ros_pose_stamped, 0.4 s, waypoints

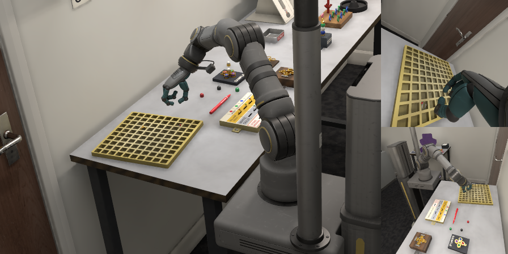R 513 -221 936, 3 3 -100, 64 77 4, 6, tips 15 26 91, 15 53 92, 5 36 62. Base. Camera -466 1201 1844, 48 -72 -50, -86 -49 -11
pose: {position: {x: 0.5132, y: -0.2208, z: 0.9359}, orientation: {x: 0.341, y: 0.940, z: 0.021, w: 0.007}}
gripper: {position: 0.0055}
thumb: {thumb_x: 0.0145, thumb_y: 0.0263, thumb_z: 0.0905}
index: {index_x: 0.0152, index_y: 0.0525, index_z: 0.0920}
middle: {middle_x: 0.0052, middle_y: 0.0364, middle_z: 0.0625}
base: {forward: 0.0000, left: 0.0000, turn_left: 0.000}

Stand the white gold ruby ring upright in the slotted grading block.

pose: {position: {x: 0.5091, y: -0.2179, z: 0.8740}, orientation: {x: 0.341, y: 0.940, z: 0.021, w: 0.007}}
thumb: {thumb_x: 0.0146, thumb_y: 0.0259, thumb_z: 0.0909}
index: {index_x: 0.0150, index_y: 0.0530, index_z: 0.0922}
middle: {middle_x: 0.0052, middle_y: 0.0364, middle_z: 0.0627}
